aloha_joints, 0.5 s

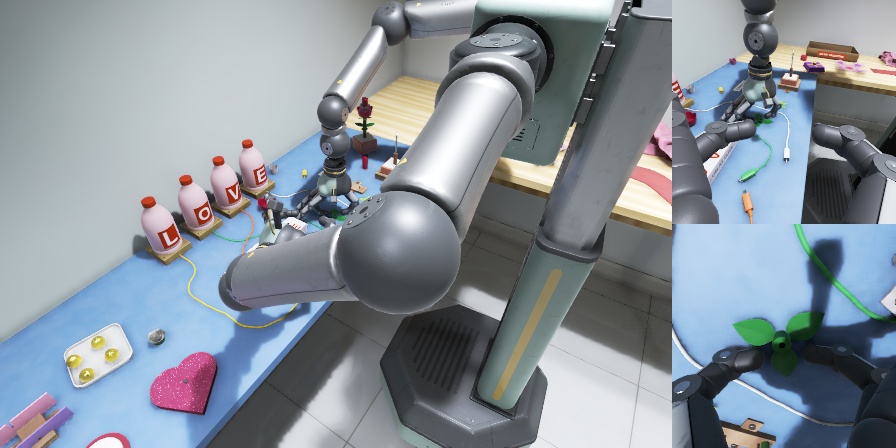R joints 84 -5 -119 83 -59 -5 145, 449 81 781, 4 3 -100, 83 55 5, 32, tips 0 -26 129, 23 102 129, 0 24 131, -23 103 129. L joints 85 97 -125 107 -14 67 127, 350 319 993, 13 -98 -14, -99 -14 0, 46, tips 0 33 129, 23 -96 135, 0 -31 131, -23 -103 129. Torso joints 766. Base. Camera -28 801 1492, 42 -63 -65, -85 -52 -4
[1.484, 1.696, -2.174, 1.866, -0.240, 1.173, 2.222, 0.37, 0.000, 0.033, 0.129, 0.023, -0.096, 0.135, 0.000, -0.031, 0.131, -0.023, -0.103, 0.129, 1.467, -0.093, -2.079, 1.444, -1.029, -0.085, 2.534, 0.25, 0.000, -0.026, 0.129, 0.023, 0.102, 0.129, 0.000, 0.024, 0.131, -0.023, 0.103, 0.129, 0.766, 0.000, 0.000, 0.000]

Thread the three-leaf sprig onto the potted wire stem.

[1.484, 1.695, -2.175, 1.865, -0.240, 1.174, 2.223, 0.37, 0.000, 0.033, 0.130, 0.023, -0.100, 0.131, 0.000, -0.031, 0.131, -0.023, -0.103, 0.129, 1.466, -0.090, -2.081, 1.449, -1.025, -0.095, 2.537, 0.19, 0.000, -0.022, 0.128, 0.023, 0.102, 0.130, 0.000, 0.019, 0.131, -0.023, 0.102, 0.129, 0.766, 0.000, 0.000, 0.000]
